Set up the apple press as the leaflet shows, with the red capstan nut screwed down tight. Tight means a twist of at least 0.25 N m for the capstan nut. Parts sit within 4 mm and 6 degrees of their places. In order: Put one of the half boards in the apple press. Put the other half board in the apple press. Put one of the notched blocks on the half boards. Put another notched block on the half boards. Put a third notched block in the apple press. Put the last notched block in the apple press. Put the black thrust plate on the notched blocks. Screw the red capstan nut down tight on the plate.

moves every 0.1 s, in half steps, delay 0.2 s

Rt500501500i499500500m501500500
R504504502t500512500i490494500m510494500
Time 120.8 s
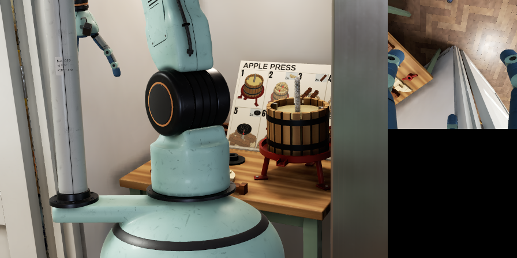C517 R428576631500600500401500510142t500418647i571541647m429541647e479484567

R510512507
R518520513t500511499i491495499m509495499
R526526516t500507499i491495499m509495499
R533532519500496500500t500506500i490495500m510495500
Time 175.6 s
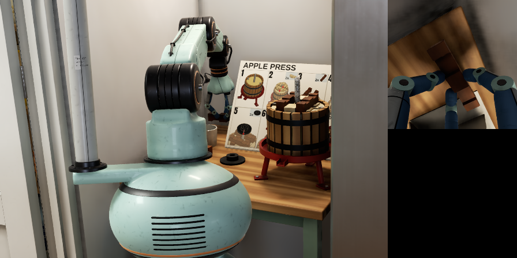C517 R514650804504600509599495509027t500480646i522513647m483508645e498566716

R488382483
R485384476
R481386465
R476390456
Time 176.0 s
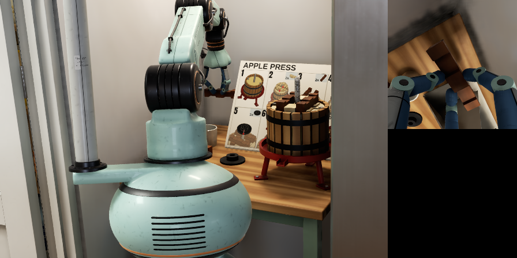C517 R512627800504600508600496508027t500480646i522513647m483508645e496550711

R474400440497502501500m505503499
R475412425
R479428410497502501500
R486446395i490495497m504499499
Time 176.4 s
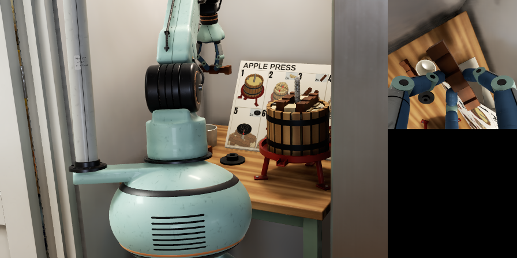C517 R507605787504600508600496507027t500480646i522513647m483509645e492528698

R503466387
R521480385497502501500
R539488388
R556492391
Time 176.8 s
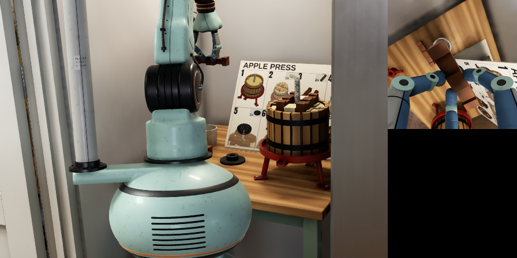C517 R507597764503600507600496506027t500480646i522513647m483508645e490509677

R568496397
R574496404i492494496m505501498
R580496409
R585498413
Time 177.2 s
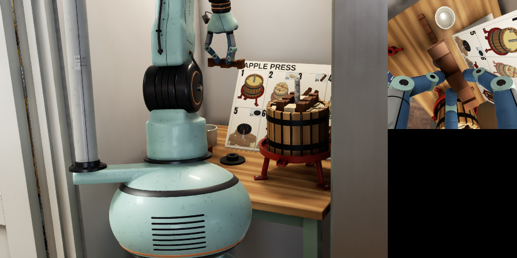C517 R523595739503600507600497506027t500480646i522513647m483508645e490500661

R589500415
R591500416
R592502417
R592504418
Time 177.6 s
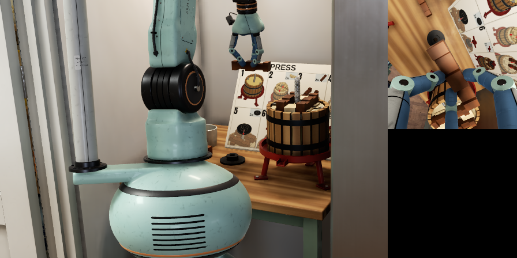C517 R543595720502600507600497506027t500480646i522513647m483508645e491498654

R591510420
R590514422
R577520427
R560528435
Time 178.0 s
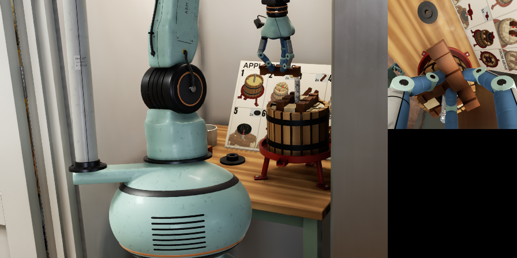C517 R560596705502600507600497506027t500480646i522513647m483508645e495498652

R533530451
R512530468i491493497m505502499
R500520485
R500508496
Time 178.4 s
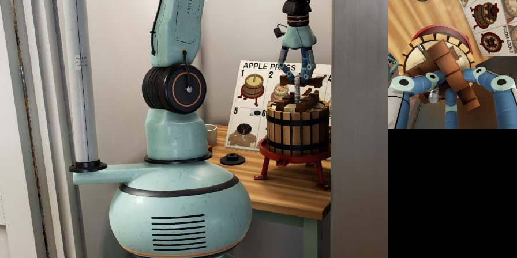C517 R568602694503600506600497506027t500480646i522513647m483508645e499498652

Ri490495496m503499499
R500500500
hold
R499504497503502499500
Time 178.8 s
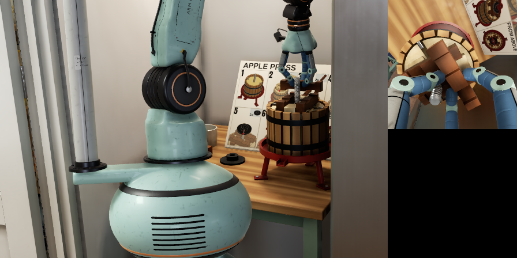C517 R568604693503600506600497506027t500480646i522513647m483507645e500498652

R499506493505504498500i492494496m505501498
R498508490506506496500
R497508492506506496500
R496508494506504496500
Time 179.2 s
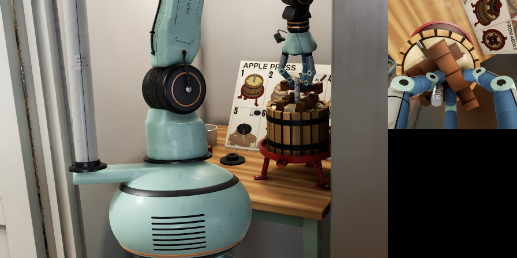C517 R568605692505599509600495503026t500480646i522513647m483507645e498498651

R499508497
R498510499
R500512500
R500512500m504502499
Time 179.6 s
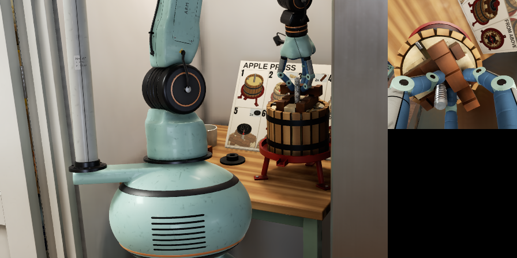C517 R567607691507599512600493501026t500480646i522513647m483507644e498497650

R500512500
R500510500
R500506500
hold
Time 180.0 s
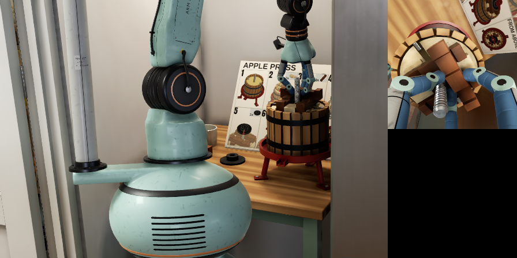C517 R567609691507599512600493501026t500480645i522513647m484507644e499498651

hold
Rt500501499i495496498m502501499
Rt500501500i499500500m501500500
Rt500498500i502501500m498501500
Rt500496500i503502500m496502500
Rt500492501i504502500m493505501
Rt500492501m493506502
R500500500502500501500t500493501i500500499
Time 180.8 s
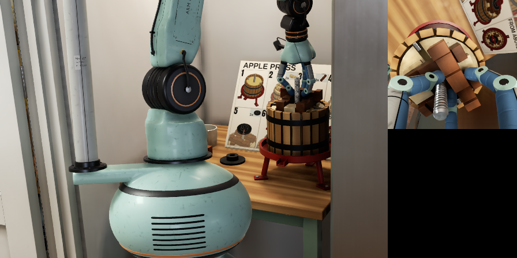C517 R567610691507599512600493501036t500476645i526515647m479510645e499498651

Rt500494501m497503501
Rt500495501m497502501
Rm497502501
R500500500t500496501m497502501
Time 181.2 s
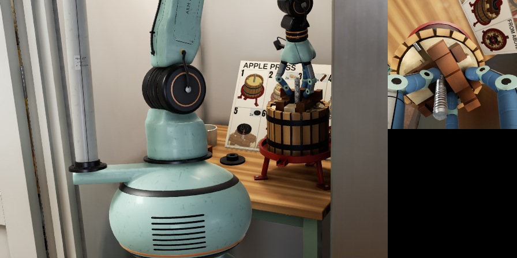C517 R567609691506599512600494501042t500470646i526515646m476514646e499498651

R500498500m497502501
R500492500t500497501i501501500m496503501
R500486500t500499501m498502501
R500478504t500501500m500501500
R502470516t500502500m501499500
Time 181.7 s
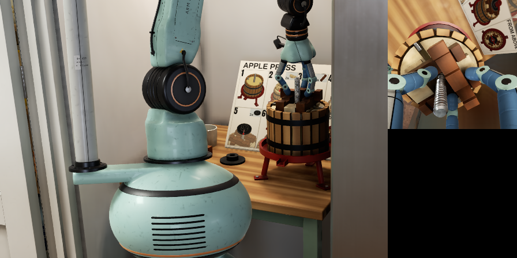C517 R567608691506599512600494501048t500467647i526515646m472516647e498498651

R505470537t500502499
R504482563
R500500588498494499500
R489518607496484498500
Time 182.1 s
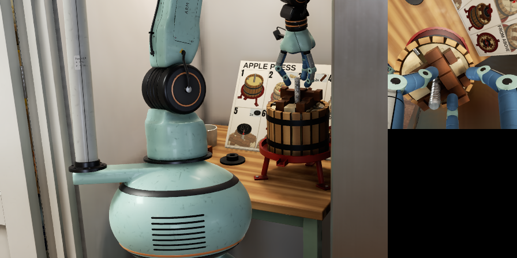C517 R568602702506599512600494502046t500469646i527516646m473515647e498498652

R471528612496470498500
R451534603494458499500
R430534587492448499500
R409534571492440499500
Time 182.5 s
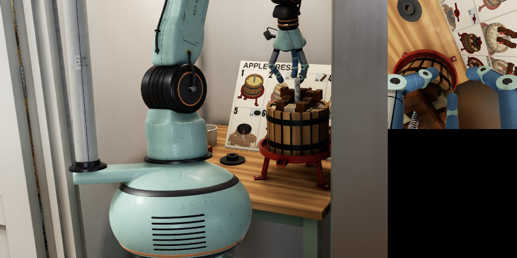C517 R562607722505599509597493522046t500469646i527516646m473515647e504503663

R394536555493438501500
R391540543493438501500
R390546536493440501500
R393552533494446504500
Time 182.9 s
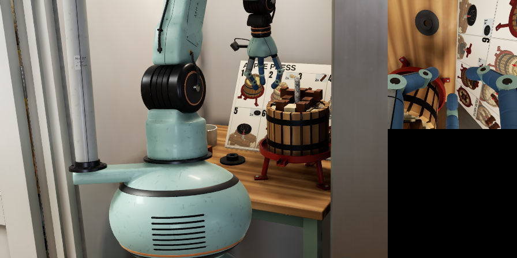C517 R540616735503600504577495563046t500469646i527516646m473515647e499506670

R396558532496456505500
R400564532497468503500
R402570533497482501500
R406574532499492502500
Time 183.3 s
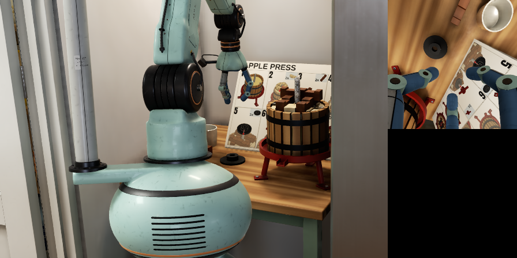C517 R516628742501600500552500586046t500469646i527516646m473515647e494510678

R415574532
R424572532
R439564529502502501500
R453552522
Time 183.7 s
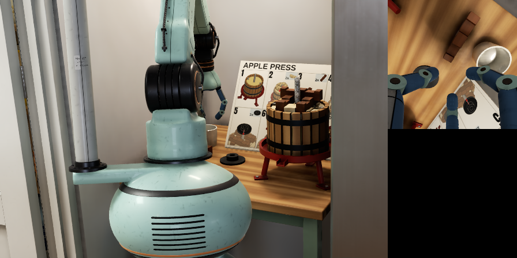C517 R497644748501600499548501588046t500469646i527516646m473515647e489518689

R469534515
R488514508
R497504501
hold
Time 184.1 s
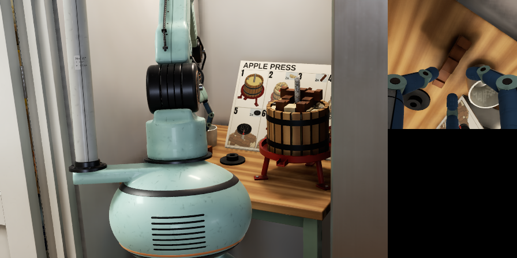C517 R490652752500600500549500587046t500469646i527516646m473515647e486524695

hold
R502516501
R503532499
R503544499
R501548498502502501500
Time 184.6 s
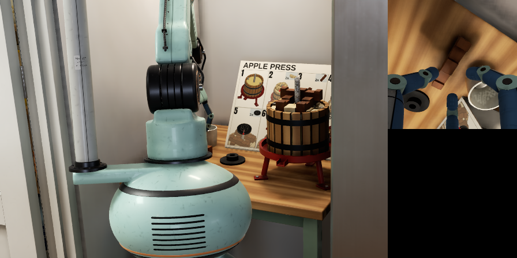C517 R490655752500600500549500587046t500469646i527516646m473515647e486526697

R500542500
R500528500t500505500i496497500m506497499
R500516500t500511500i490494500m510494499
R500506500t500511500m509495500
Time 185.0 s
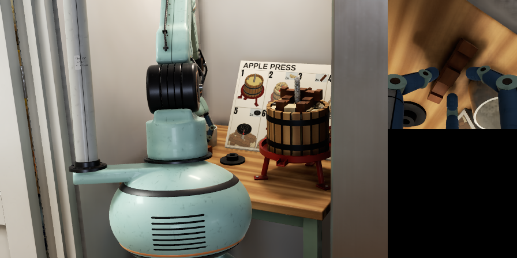C517 R490664752500600500550500587046t500469646i527516646m473515647e487531701

R500502500t500502499i496498499m504498499
Rt500504497i495496497m506496497
hold
Rt500507498i494495497m506495497
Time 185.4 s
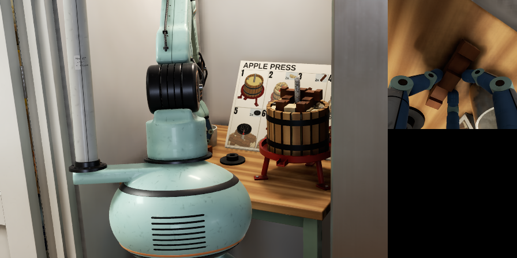C517 R490665752500600500550500587031t500475647i519513646m481512647e487531701

Rt500507498i496496498
hold
Rm503495499
hold
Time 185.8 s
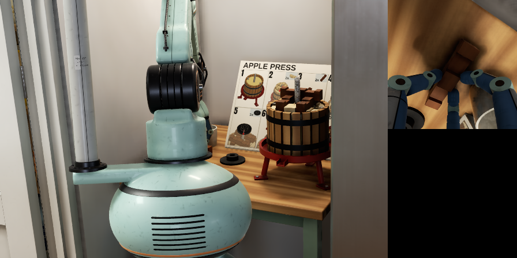C517 R490665752500600500550500587027t500476646i517511645m484511645e487531701

R500496500
R501478498
R503456499
R504432495
R509414489i498495499
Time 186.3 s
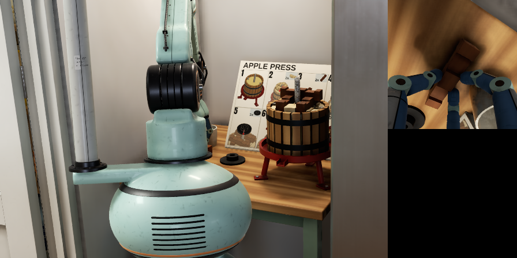C517 R490662752500600501550499587027t500475646i517511645m484511646e487528699

R517398481
R526392472
R536392464497498501500m502494498
R545398454
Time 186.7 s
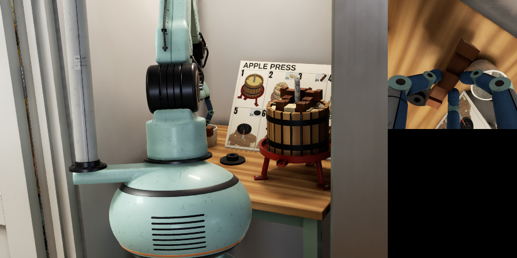C517 R493642748500600501550499587027t500475646i517511645m485511646e487515686

R553406445
R559414437498498499500
R564424430
R569432426497498501500
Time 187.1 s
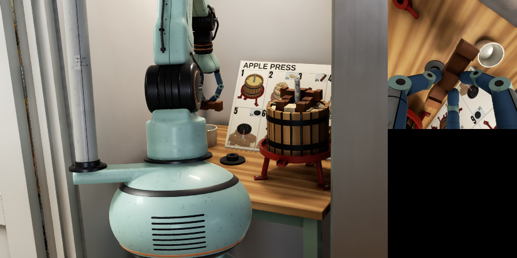C517 R504621738499600501549500587026t500475646i517511645m484511645e489503668

R573440421
R574448419t500508497i499496499m501494498
R575452416
R577458412
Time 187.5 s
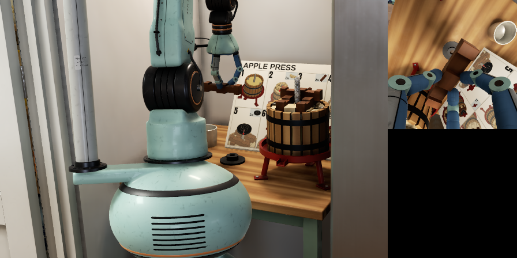C517 R521605720498600500548500588027t500475646i517511645m484510645e488497653

R576464409
R574468408
R575472407
R575478407
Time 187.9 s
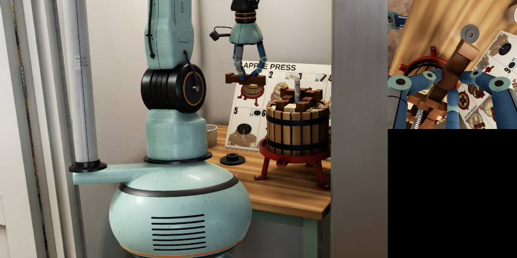C517 R535597703498600500548500588027t500475646i517511645m484510645e484495644

R572492414
R568506427i500495499m501495499
R561524453
R552538477
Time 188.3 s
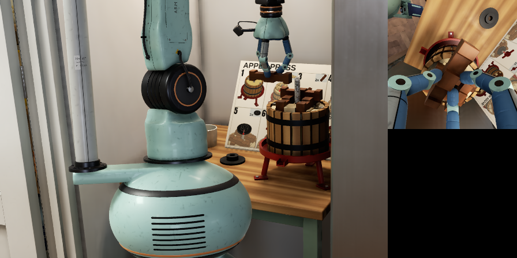C517 R551594684498600500548501588027t500475646i517511645m484510645e485494643

R538542499
R526536512
R513522510
hold
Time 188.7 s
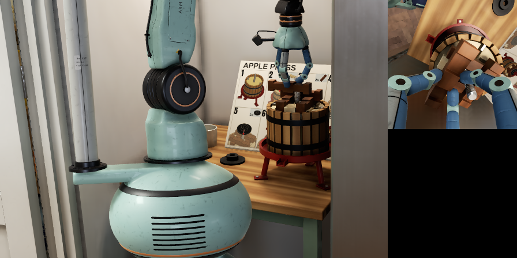C517 R561602681498600499548501588027t500475646i517511645m484510645e494496648

hold
hold
hold
R502504501501500498500
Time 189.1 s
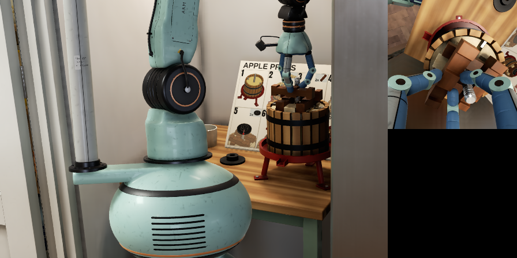C517 R561603681499600499548501588027t500475646i517511645m484510645e495496648

R503508503502500496500
R502510505502500496500
R503510503
R502510501
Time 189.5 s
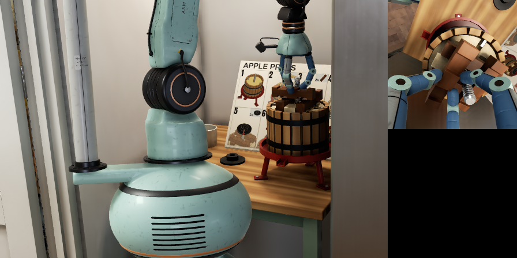C517 R562605682501600500548499588027t500475646i517511645m484510645e495496648

R502510501
R500510500
R500510500
R500510500
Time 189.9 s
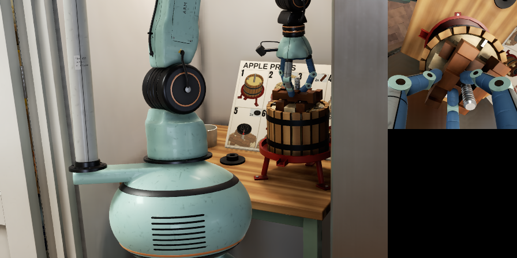C517 R562607682501600500548499588027t500475646i517511645m484510645e496497649

R500510500
hold
R500502500
R500500500
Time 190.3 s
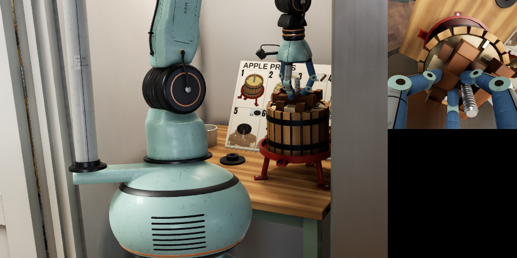C517 R562608682501600500548499588028t500474647i517511645m484511646e497497650

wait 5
Rt500505499i500498500m500497500
Rt500501500i500499500m500499500
Rt500498500i502501500m498501500
Rt500496500i504502500m496502500
Ri504502500
Rt500497500
Rt500500499i504501501m496502501
Rt500501500i504501501m495502501
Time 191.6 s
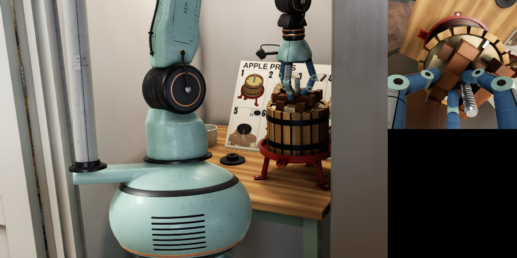C517 R562609682501600500548499588036t500470647i521513645m480513646e497497650

Rt500501500
R500498500
hold
R500496500i501501500
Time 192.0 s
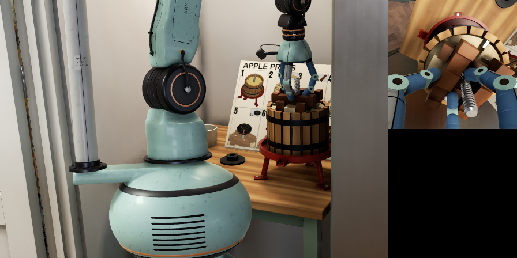C517 R562608682501600500548499588040t500471647i524514646m476514647e497497650

R500492500t500497500i503502500m497501500
R500486500
R498472499t500498500
R497452497
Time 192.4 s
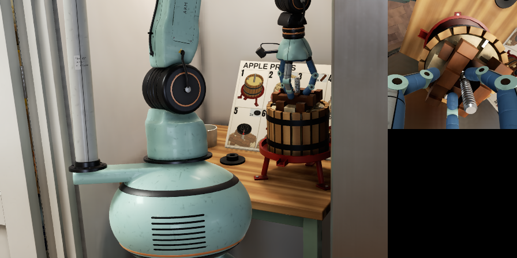C517 R562607682501600500548499588045t500469647i526515646m474515647e496497649

R491436496t500497500i503501500m497502500
R478424495
R469432497t500498500m498501500
R458460505
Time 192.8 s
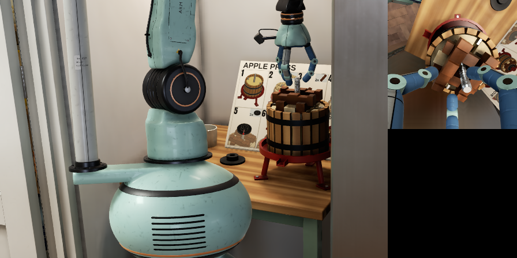C517 R560593681501600501548499588050t500467647i529516646m471516647e488495645

R451494522500496500500
R441530539500490500500
R437558553499482502500
R436580559499472502500
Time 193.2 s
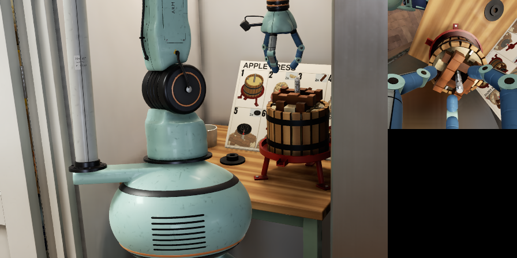C517 R547593687502600500543499590052t500466647i530517646m471517647e481494641

R441592563501466503500
R444598567501462503500
R448600567502460501500
R450602567502462501500
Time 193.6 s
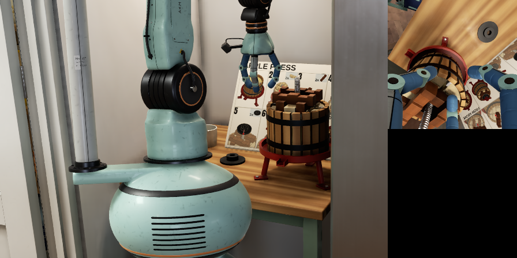C517 R534613700501600500519500598052t500466647i530517646m471517647e487496647

R454606567502468501500
R459606567502476501500
R461602566502486501500
R467598564502494501500
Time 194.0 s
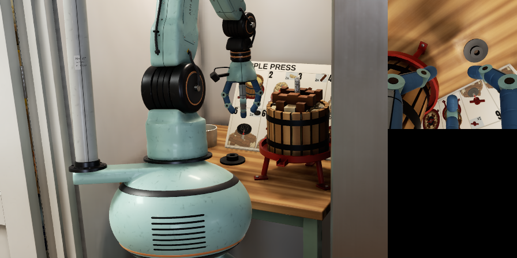C517 R525632713501600500499500600052t500466647i530517646m471517647e495503665

R474586554
R483568543
R489544528
R494520513
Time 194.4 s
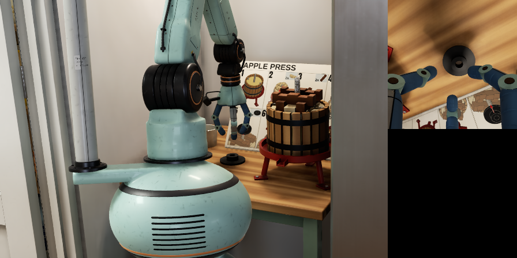C517 R519651725500600500496500600052t500466647i530517646m471517647e499514683

hold
hold
hold
R504516500
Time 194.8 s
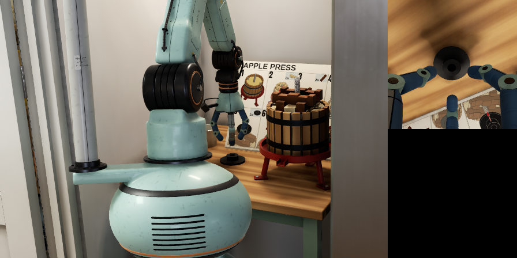C517 R518653726500600500496500600052t500466647i530517646m471517647e499516685

R504534500
R504548500
R502550501
R502542501
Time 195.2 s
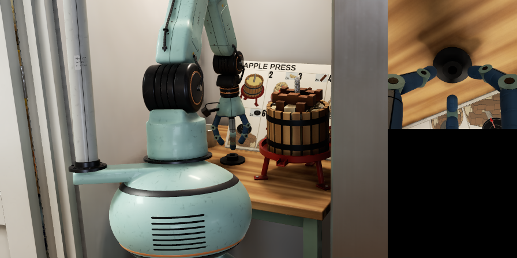C517 R519659726500600500496500600052t500466647i530517646m471517647e501520689

R500530500t500506500i495498500m505497500
R500518500t500512500i490495500m511494500
R500508500t500512500i490495500
Rt500506500i491495500m506497500
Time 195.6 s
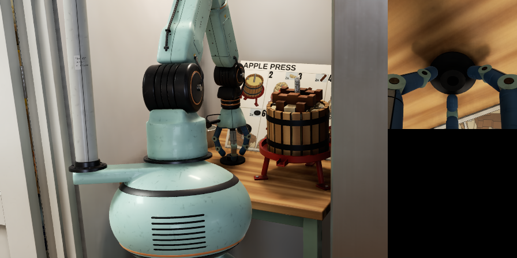C517 R519667726500600500496500600038t500474647i524514647m477513647e503525693

Rt500500499i501500500
Rt500506497i493496497m507496497
Rt500512495i487492493m513493493
Rt500516494i482489491m517490491
hold
